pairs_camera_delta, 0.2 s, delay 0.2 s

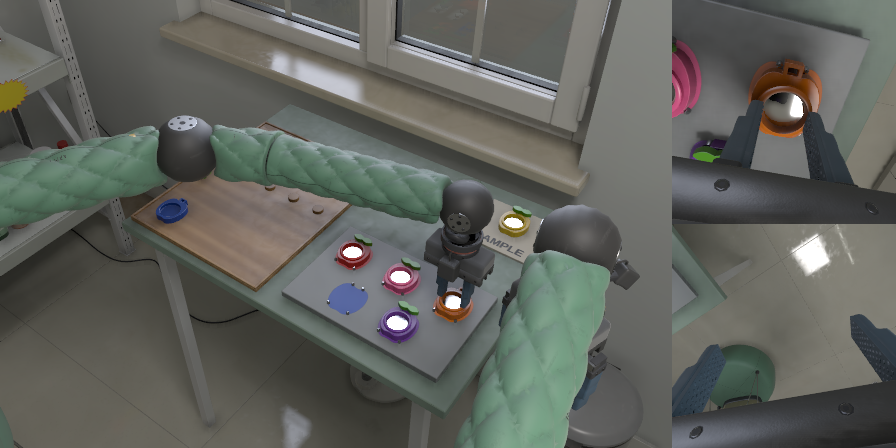R 258 178 875, 2 74 67, 57 54 -62, 110. L 212 127 1256, 2 74 67, 79 40 -46, 36. Camera 995, -2 -74 -67

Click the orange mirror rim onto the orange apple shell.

R: position x=+0 y=+0 z=+0 rotation rx=+0.0 ry=+0.1 rz=+0.0 | L: position x=+0 y=+3 z=+4 grip=+1
